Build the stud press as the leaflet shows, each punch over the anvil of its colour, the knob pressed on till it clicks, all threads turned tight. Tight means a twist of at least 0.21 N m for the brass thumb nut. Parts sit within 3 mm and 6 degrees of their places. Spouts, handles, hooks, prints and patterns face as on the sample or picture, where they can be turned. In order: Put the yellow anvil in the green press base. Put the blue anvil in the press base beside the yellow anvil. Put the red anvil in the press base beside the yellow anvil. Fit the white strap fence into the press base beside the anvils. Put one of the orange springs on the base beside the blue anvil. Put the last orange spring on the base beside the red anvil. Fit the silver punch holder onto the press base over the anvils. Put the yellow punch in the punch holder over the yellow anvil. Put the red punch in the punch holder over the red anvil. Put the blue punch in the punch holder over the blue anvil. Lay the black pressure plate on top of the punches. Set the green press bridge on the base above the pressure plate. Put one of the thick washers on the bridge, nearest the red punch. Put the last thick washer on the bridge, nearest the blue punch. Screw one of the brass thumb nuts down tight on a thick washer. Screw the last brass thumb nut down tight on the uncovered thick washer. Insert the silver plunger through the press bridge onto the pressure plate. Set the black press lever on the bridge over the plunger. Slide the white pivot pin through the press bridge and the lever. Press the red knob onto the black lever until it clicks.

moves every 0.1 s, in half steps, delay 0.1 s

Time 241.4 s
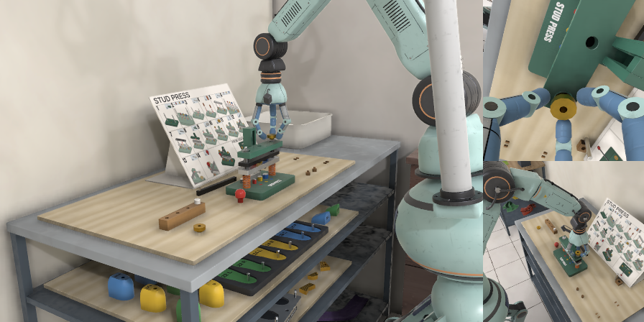C515 R520574602501600500411501546033t500475646i522512646m479512646e574461555

R500500500500390500500
R500500500500388500500
R500500500500390500500
R500500500500392500500
R500500500500390500500
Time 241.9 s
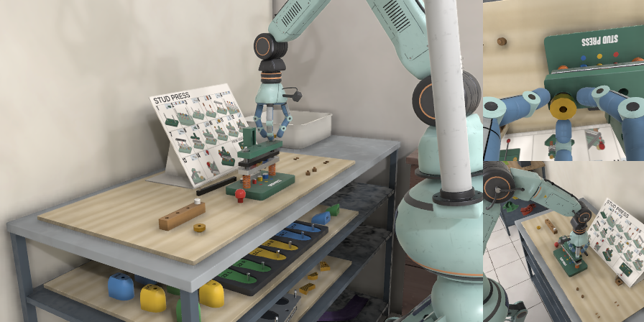C515 R520574602500600500421500438033t500475646i522512646m479512646e574461555

R500500500500388500500
R500500500502388501500
R500500500502390501500
R500500500500392500500
R500500500501388498500
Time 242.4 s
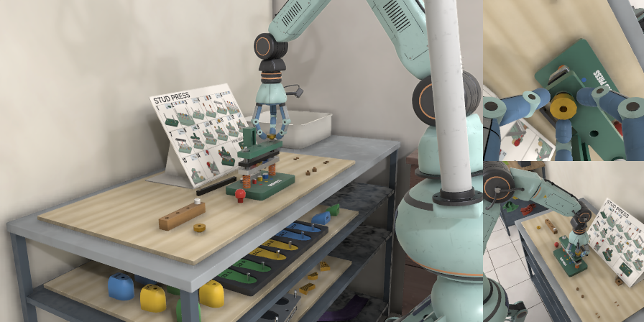C515 R520574602500600500503500400033t500475646i522512646m479512646e574461555

R500500500500396500500
R500500500500438500500
R502500501500478500500
R500500500
hold
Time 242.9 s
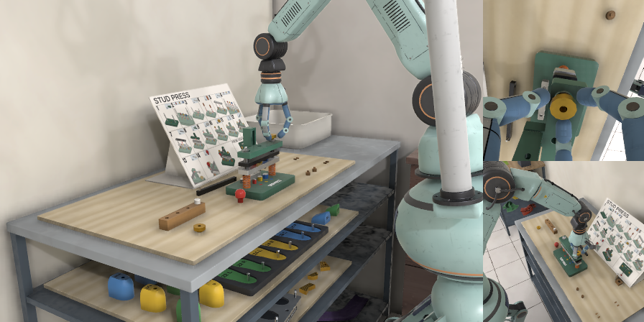C515 R520574602501600500559499420033t500475646i522512646m479512646e574461555

Rt500504500i496498500m504498500
hold
Rt500504500m504498500
Rt500504500i496498500m504497500
Rt500504500i496498500m501499500
Rt500501500i499500500
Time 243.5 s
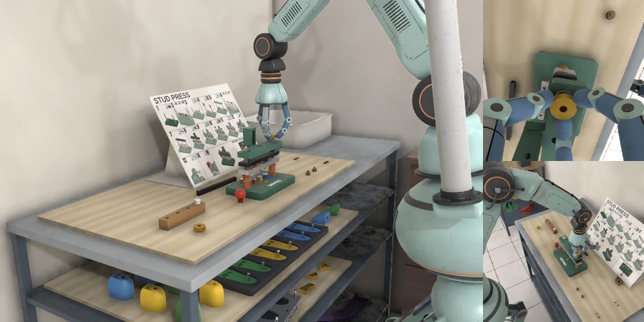C515 R520575602501600500559499419023t500481646i517510646m483510646e574461555

Rt500504498i495497497m506496497
Rt500508496i490494494m511493494
Rt500507497i491494495m510494495
Ri492495496
R500500500500506500500
R500500500500542500500
R500498500500582500500
R500498500500600500500
